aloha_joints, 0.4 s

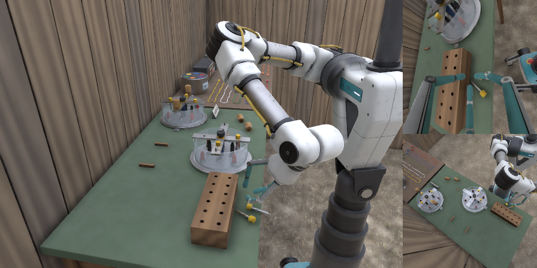R joints 113 -14 -110 110 -87 99 166, 336 42 79, 40 -47 -79, -55 56 -61, 26, tips 0 -19 199, 17 10 200, -17 10 200. Torso joints 304. Base. Camera 489 738 625, -2 -89 -45, -100 3 -2
[1.967, -0.238, -1.913, 1.917, -1.526, 1.733, 2.889, 0.15, 0.000, -0.019, 0.199, 0.017, 0.010, 0.200, -0.017, 0.010, 0.200, 0.304, 0.000, 0.000, 0.000]

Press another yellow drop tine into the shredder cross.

[1.918, -0.411, -1.971, 1.745, -1.546, 1.765, 2.933, 0.15, 0.000, -0.020, 0.199, 0.017, 0.010, 0.200, -0.018, 0.010, 0.200, 0.306, 0.000, 0.000, 0.000]
